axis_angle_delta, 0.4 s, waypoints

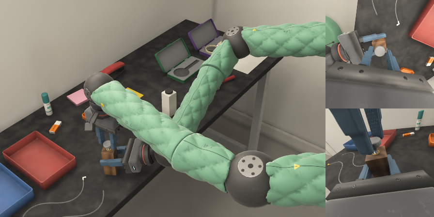R 940 -282 62, 95 -23 -21, -24 -97 0, 40. L 928 -281 128, 0 0 -100, 80 -60 0, 37. Camera 823 631 986, -6 -77 -63, -99 10 -3

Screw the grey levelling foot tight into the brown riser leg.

right position: 0.0 0.0 0.0; rotation: -0.22 -0.97 0.07 0.1; gripper: 3.0
left position: 0.0 0.1 0.0; rotation: 0.00 0.00 1.00 52.8
